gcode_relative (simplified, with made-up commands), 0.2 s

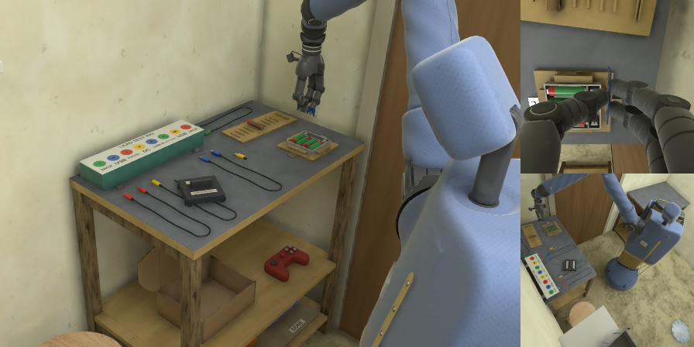R 405 -994 109, -1 -4 -100, -48 -88 4, 0, tips 0 -10 176, 15 10 178, -15 10 178. Base. Camera 258 765 858, 14 -86 -50, -98 -19 6

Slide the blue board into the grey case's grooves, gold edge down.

G91 G1 X-22.6 Y26.4 Z-11.2 A-0.6 B0.3 C0.8 S0.5
